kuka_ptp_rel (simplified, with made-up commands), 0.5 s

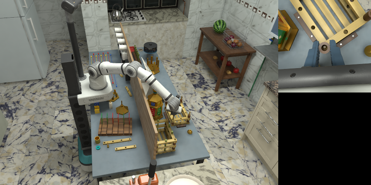R joints 47 64 58 29 67 64, 599 -438 149, 26 38 -89, 82 -57 0, 19. Torso joints 600. Base. Camera 11 -1532 1369, 20 74 -64, 97 -26 0

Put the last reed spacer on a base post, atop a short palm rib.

PTP_REL {A1 -0.11, A2 3.96, A3 -0.55, A4 0.39, A5 -3.32, A6 -1.64}
GRIP(9.4)
